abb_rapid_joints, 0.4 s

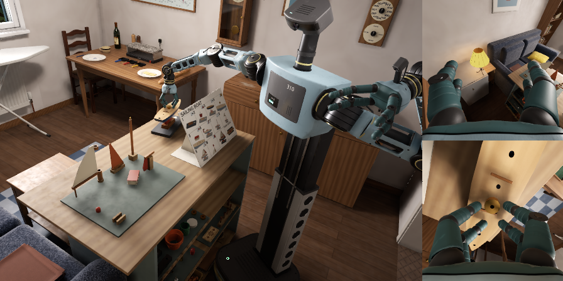R joints 59 87 -96 47 -64 63 161, 280 -724 142, 0 0 -100, 89 -45 0, 35, tips 18 -26 131, 19 25 131, -19 18 129, -19 -18 129. L joints 116 127 -51 134 -65 72 -79, 306 407 646, 94 -10 -33, -9 -100 2, 112, tips 19 66 131, 19 -66 131, -19 -66 131, -19 66 131. Torso joints 928. Base. Camera 901 751 924, -45 -71 -54, -87 49 8
T_ROB_R: MoveAbsJ [59.3,86.6,-96.1,46.8,-64.2,62.9,160.7], vmax, fine, tool0;
T_ROB_R: g_MoveTo 34.5;
T_ROB_R: Set_thumb [18.4,-25.8,131.0];
T_ROB_R: Set_index [18.6,25.0,130.8];
T_ROB_R: Set_middle [-18.6,17.7,129.4];
T_ROB_R: Set_ring [-18.6,-17.6,129.2];
T_ROB_L: MoveAbsJ [116.5,127.4,-51.1,133.8,-65.1,72.4,-79.5], vmax, fine, tool0;
T_ROB_L: g_MoveTo 111.7;
T_ROB_L: Set_thumb [18.6,66.1,131.0];
T_ROB_L: Set_index [18.6,-66.1,131.0];
T_ROB_L: Set_middle [-18.6,-66.1,131.0];
T_ROB_L: Set_ring [-18.6,66.1,131.0];
Set_torso [928.2];
Set_base [0.0,0.0,0.0];

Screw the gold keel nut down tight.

T_ROB_R: MoveAbsJ [58.9,85.0,-95.2,44.5,-64.3,63.7,144.5], vmax, fine, tool0;
T_ROB_R: g_MoveTo 33.9;
T_ROB_R: Set_thumb [18.4,-25.5,131.0];
T_ROB_R: Set_index [18.6,25.2,130.8];
T_ROB_R: Set_middle [-18.6,23.5,130.8];
T_ROB_R: Set_ring [-18.6,-24.3,130.7];
Set_base [-0.1,0.0,0.0];
